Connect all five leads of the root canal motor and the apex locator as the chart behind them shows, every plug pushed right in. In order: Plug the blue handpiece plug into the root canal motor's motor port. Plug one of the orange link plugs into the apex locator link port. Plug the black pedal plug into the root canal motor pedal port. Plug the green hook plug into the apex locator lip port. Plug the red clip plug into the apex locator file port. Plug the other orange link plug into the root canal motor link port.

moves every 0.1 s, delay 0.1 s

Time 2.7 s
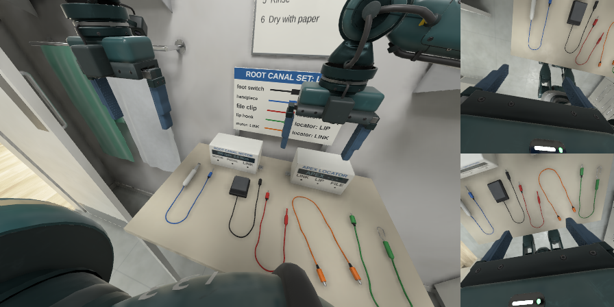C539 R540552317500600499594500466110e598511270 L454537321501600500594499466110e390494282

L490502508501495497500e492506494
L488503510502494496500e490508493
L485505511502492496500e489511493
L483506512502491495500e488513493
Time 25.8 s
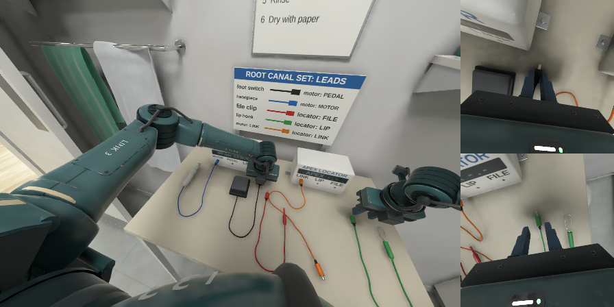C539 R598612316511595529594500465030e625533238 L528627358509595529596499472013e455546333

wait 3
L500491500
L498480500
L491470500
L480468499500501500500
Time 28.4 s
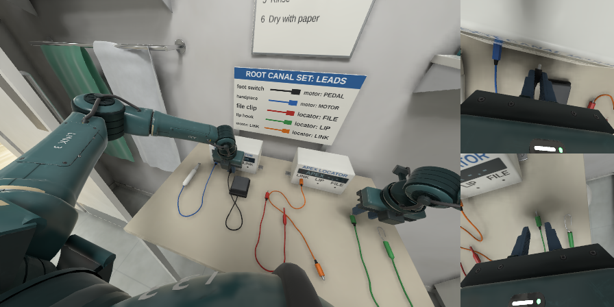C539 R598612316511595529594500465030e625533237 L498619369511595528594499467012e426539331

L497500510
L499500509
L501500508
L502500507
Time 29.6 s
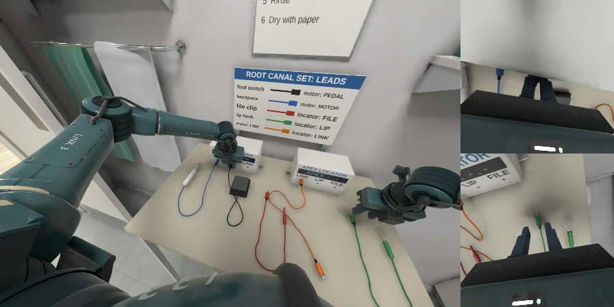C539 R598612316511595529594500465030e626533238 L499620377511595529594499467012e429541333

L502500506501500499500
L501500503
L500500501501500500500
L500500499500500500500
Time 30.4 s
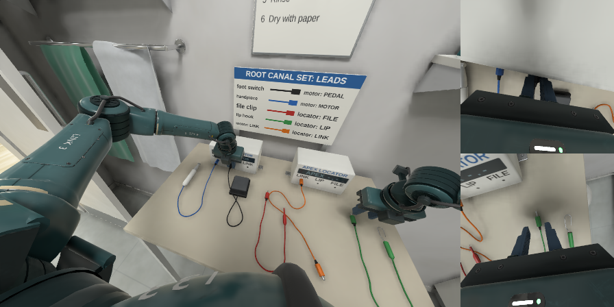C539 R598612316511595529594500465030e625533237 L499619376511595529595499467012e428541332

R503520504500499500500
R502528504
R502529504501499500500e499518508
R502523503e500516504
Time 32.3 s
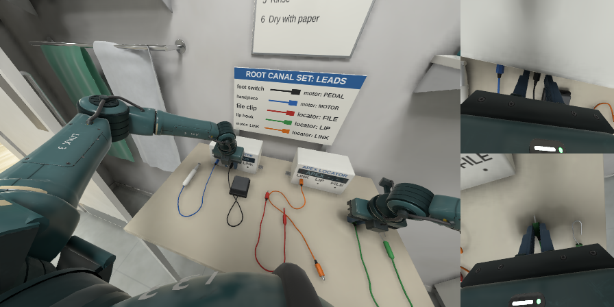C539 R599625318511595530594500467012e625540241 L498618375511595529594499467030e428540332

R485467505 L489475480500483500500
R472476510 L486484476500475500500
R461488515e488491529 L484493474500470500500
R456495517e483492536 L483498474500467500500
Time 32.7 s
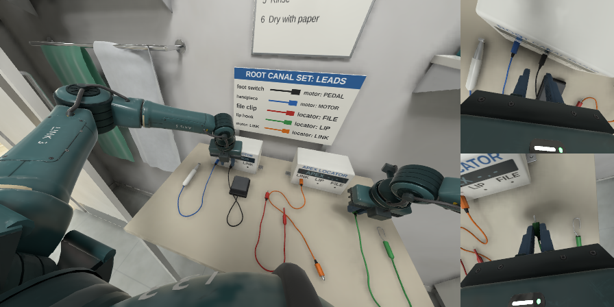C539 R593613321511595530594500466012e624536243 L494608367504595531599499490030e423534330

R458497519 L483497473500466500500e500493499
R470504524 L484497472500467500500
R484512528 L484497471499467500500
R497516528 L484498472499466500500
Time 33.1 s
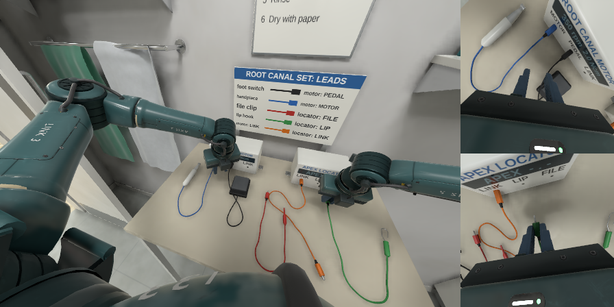C539 R576613329511595529594499466012e616534259 L487607355489595529592499539030e422532330

R505515525 L484498472500467500500
R506510518 L484497471500467500500
R504505511501500500500 L485497470500467500500e498498499
L486498471499468500500e495496498
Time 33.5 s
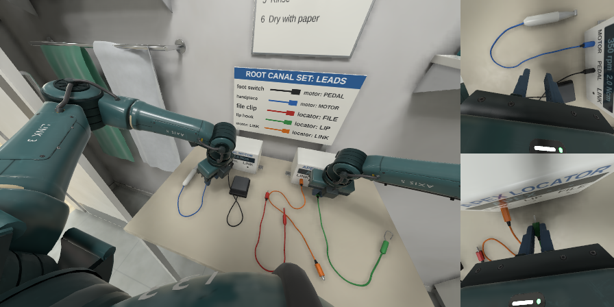C539 R576619340510595529594500466012e611538266 L479606342476595519562499579030e420532329

L487498474499470500500e495500498
R501500500 L490498480500477500500
L494499487500485500500
L497500493
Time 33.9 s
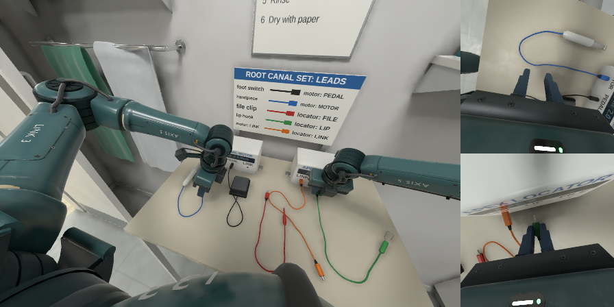C539 R577619341511595530594500466012e611539267 L473605331470595507521500598030e418532328

L499500498
L499500500500500500500
hold
hold
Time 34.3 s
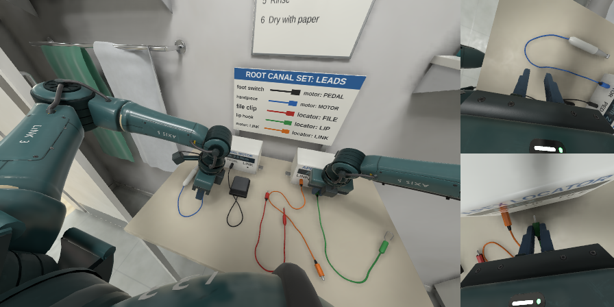C539 R577619341511595530594500466012e611539267 L473605329470595505517500598030e417532328

R504500503
R508501507
R507501509500501499500
R504500508
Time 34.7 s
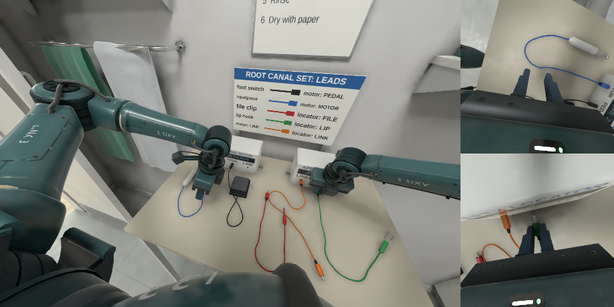C539 R578619343511595530594500466012e611539267 L473605329470595505517500598030e417532328

R503499508
R503500508
R504500509501500500500
R504501510502500500500
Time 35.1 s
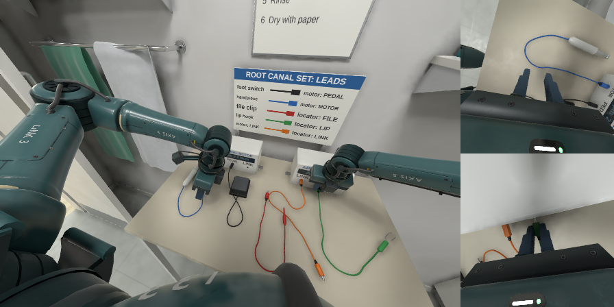C539 R580619346512595530594499466012e609540269 L473605330470595505517500598030e417532328

R504501511
R505501512502500499500
R505501511
hold
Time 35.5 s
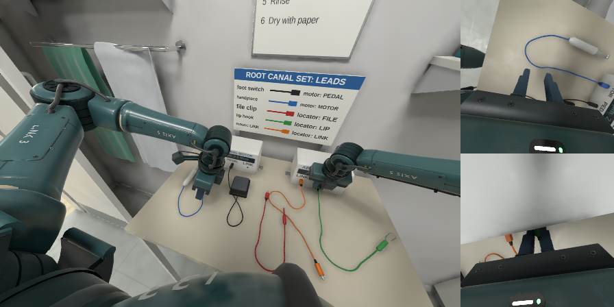C539 R581619349511595530594500466012e608540270 L473605330470595505517500598030e417532329

hold
R502501506502500500500 L501501502
R501501503501500500500
R501501501
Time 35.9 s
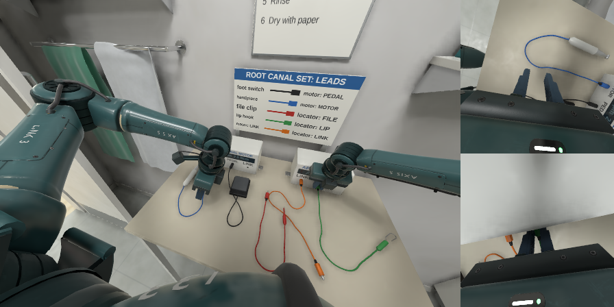C539 R581619348511595530594500466012e608540270 L473605330470595505517500598030e418532328

R500501499500500500500
R500501498
hold
hold
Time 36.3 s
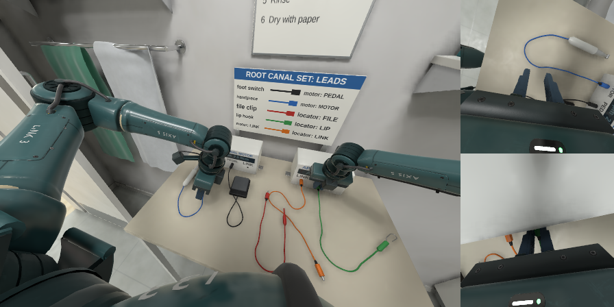C539 R581619348511594531594500466012e609540269 L473605330470595505517500598030e417532328

R499501499499500500518 L500500497500492500500
L499501494500484500500
R500500499 L499501491500476500500
L499502489500469500500
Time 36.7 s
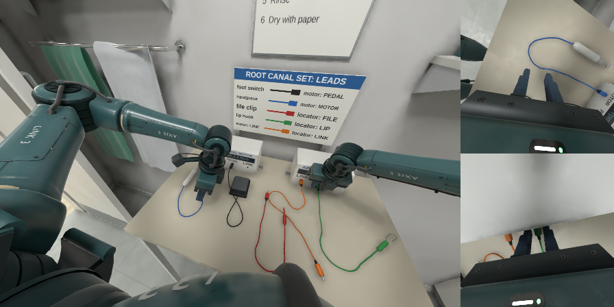C539 R580620348511595530594499466027e608540269 L472605328469595500501500600030e417533328

L499502488500466500500e497502499
R500498499 L499502488500465500500e494499497
R499490496 L500502488500465500500
R495480494500500500491 L500502488499465500500
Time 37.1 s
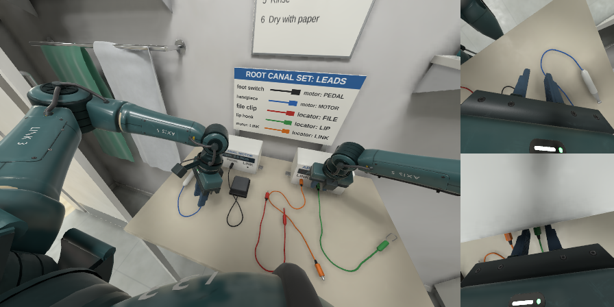C539 R580618347511595530594499466030e609539269 L472605323473595485451500587030e416533328

R482476492 L500501488500465500500
R467481491 L501502488500465500500
R455491492 L501502489500465500500
R449500495e478495521 L501502490500465499500
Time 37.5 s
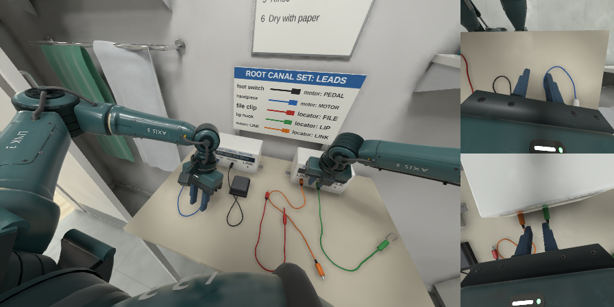C539 R570609344511595530594499466021e608535269 L472606318484595472413500550030e410535325

R446505496499500501500e473497524 L501502490500466499500
R446505495e472501523 L501502490500468500500
R448505495 L501501493500475500500
R451504496 L501501496500484500500
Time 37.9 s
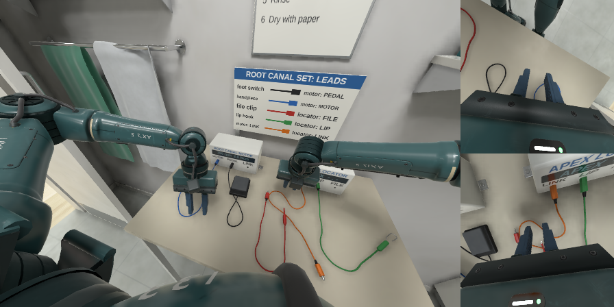C539 R547612342511595529594500466021e598534279 L473607313499595468400500503030e402537321

R463503497 L501501498500492500500
R476502498
R488501499
R496500500
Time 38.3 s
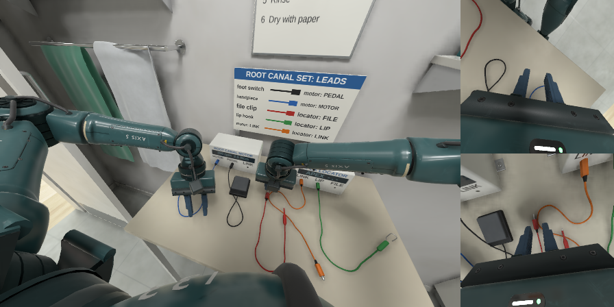C539 R532613340511595529594499466021e587536285 L473607312503595468400500492030e400537320

hold
hold
hold
R503506510500500500504
R505513521
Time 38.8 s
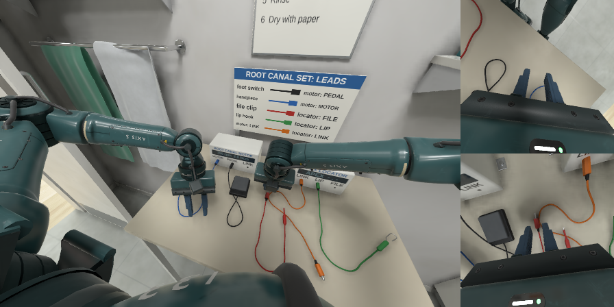C539 R532613341511595529594500466022e586536286 L473607313503595468400500492030e400537320

R507521530
R508525534
R506525525500500501500
R503521511
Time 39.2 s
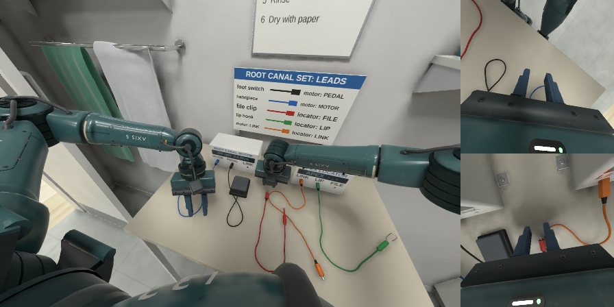C539 R535622354511595529594500466025e582543288 L473607313503595468400500492030e400537320

R499512497
R496503489
R494500484
R494500483
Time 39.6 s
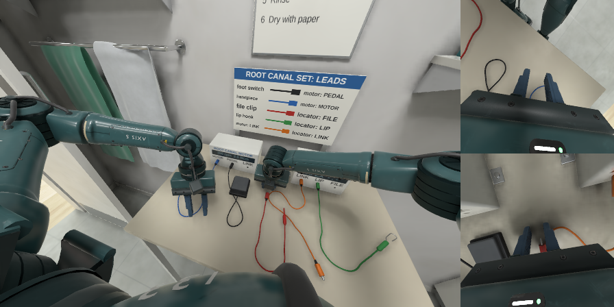C539 R534626352510595529594501466025e581547289 L473607313503595468400500492030e400537320

R495500483
R495500484
R494500485
R495500487
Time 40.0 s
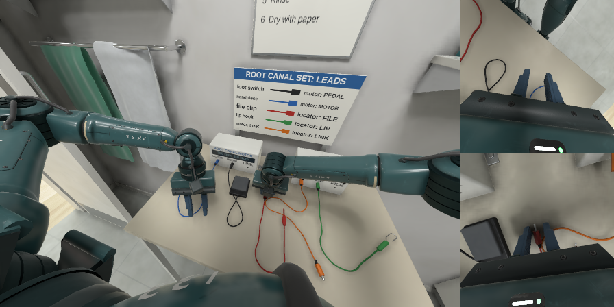C539 R532626345510595529594500466025e583545288 L473607313503595468400500492030e400537320

R498500492
hold
hold
hold
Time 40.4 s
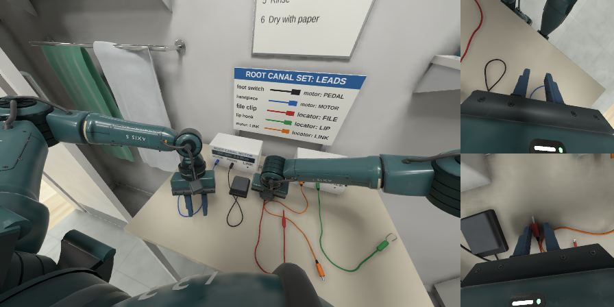C539 R531626342510595529594500466025e584545287 L473607313503595468400500492030e400537320

hold
hold
R498502501
R497503501500501499475
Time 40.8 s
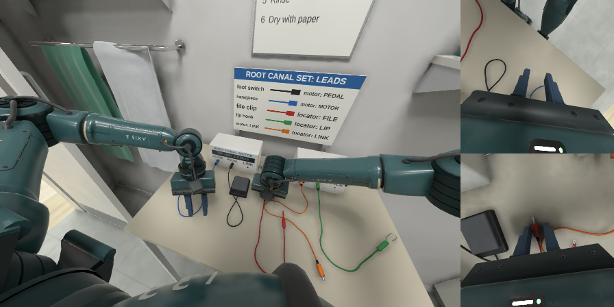C539 R531627342510595529594500466026e583545288 L473607313503595468400500492030e400537320

hold
hold
hold
hold
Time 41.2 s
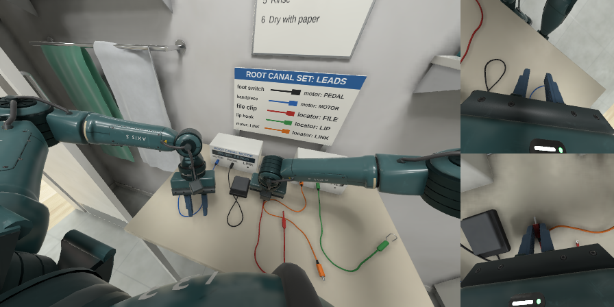C539 R530627343511595529594500465012e582545288 L473608313503595468400500492030e400537320

hold
R501492500
R502481500
R503466500
R507459498
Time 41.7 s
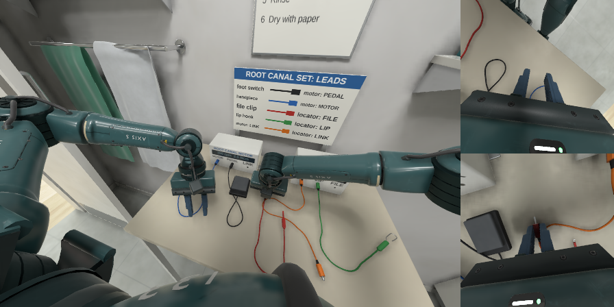C539 R530623343511595529594500465012e583543288 L473607312503595468400500492030e400537320

R521467493
R536480488e532482480
R545490485
R547495484
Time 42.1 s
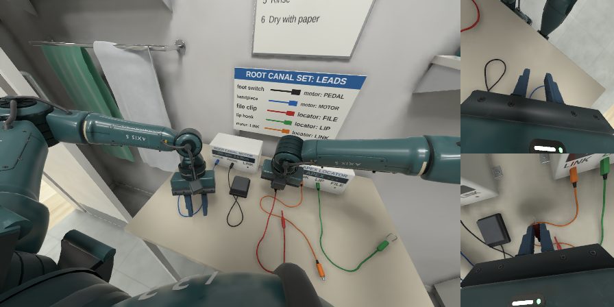C539 R542608339511595529594500465012e597532279 L473607313503595468400500492030e400537320

R547497484
R547497484500499500500
R548498484
R548498485
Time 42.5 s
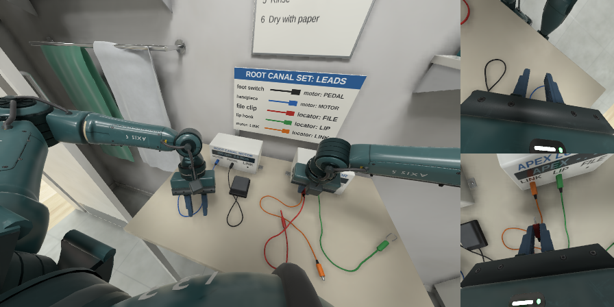C539 R560607332511595529594500466012e608532268 L473607313503595468400500492030e400537320

R547500487
R544504490e517500472
R535514501e508504487
R525523514500500499500e500512503
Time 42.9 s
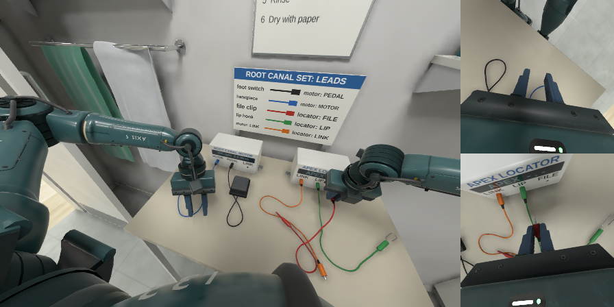C539 R581607327510595529594500466012e619532253 L473607313503595468400500492030e400537320

R515527520e495514512
R509524520
R506515515
R503506510
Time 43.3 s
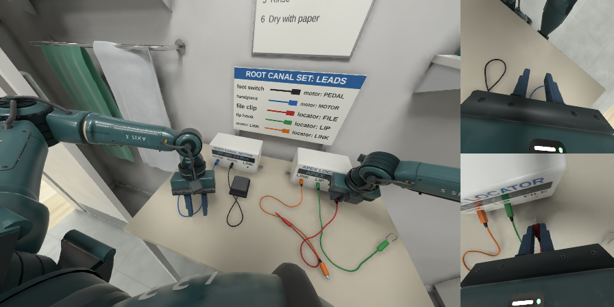C539 R589618334511595529594499466012e618537257 L473607312503595468400500492030e400537320

R501501505
R500500502
hold
hold
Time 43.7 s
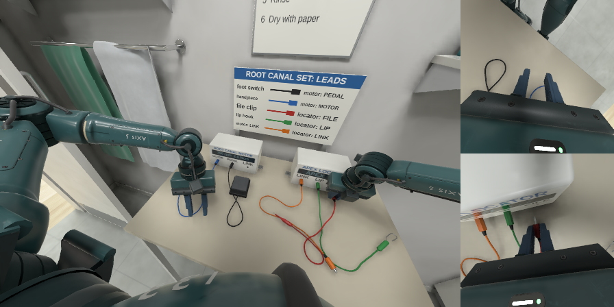C539 R590619337511595529594500466012e617538259 L473607313503595468400500492030e400537320

hold
R503500502
R509500505
R511500507
R509500508
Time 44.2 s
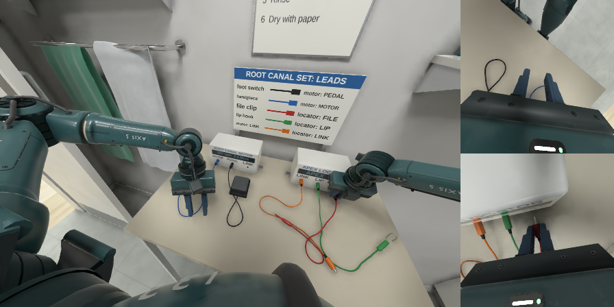C539 R592619338511595529594500466012e617539259 L473607313503595468400500492030e400537320

R506500508501500500500
R504500508
R503500509
R504500511
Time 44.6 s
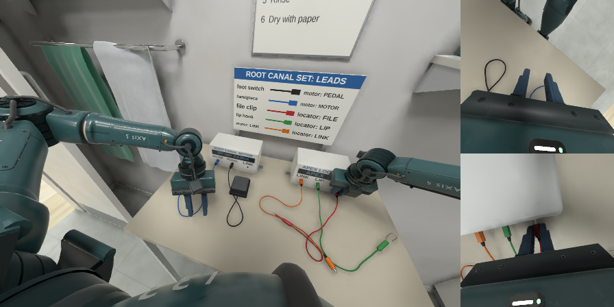C539 R594619341511595530594500466012e616539260 L473607313503595468400500492030e400537320

R505501512502500499500 L500500501
R505501512
R505501513
hold
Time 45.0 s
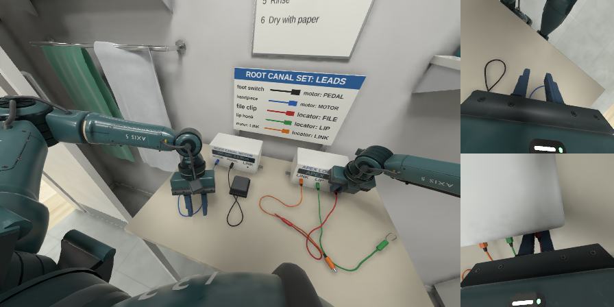C539 R595619344511595530594500466012e615540262 L473607313503595468400500492030e400537320

hold
hold
R503501506
R502501503502500500500
R501500501501500500500
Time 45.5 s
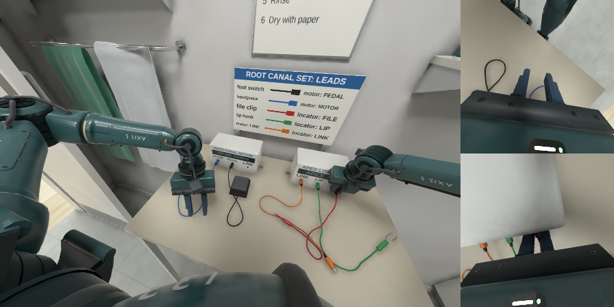C539 R595619344511595530594500466012e615540262 L473607313503595468400500492030e400537320

R500500499500500500500
hold
R500500499
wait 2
R500500499500500500517 L511501496500499500494
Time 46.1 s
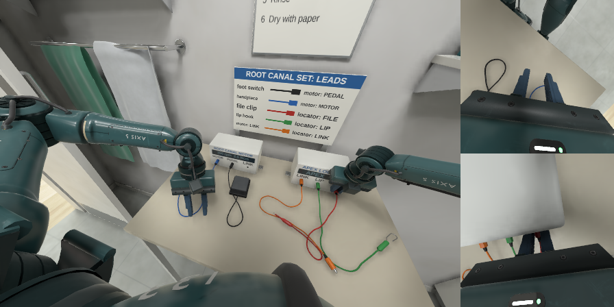C539 R595619343511595530594500466012e615540261 L473607313503595468400500492030e400537319

L524502493500498500500
R500500499 L538502490500497500500e535495520
L548503487500496499500
L552503485500496499500
